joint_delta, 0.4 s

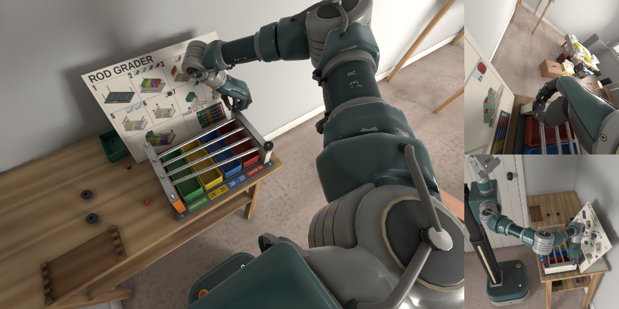R joints 95 43 -118 85 -101 99 -27, 539 -319 108, 0 1 -100, -37 -93 -1, 20, tips 14 30 124, 24 65 125, 5 66 125, -10 40 60, -21 40 54. Torso joints 701. Base. Head -32 59. Camera 112 -40 627, 44 -27 -86, -53 -85 0

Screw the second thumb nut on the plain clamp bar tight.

R447446556264722582773485t504528489i497485495m500485494r500501497l500501497 B500500500
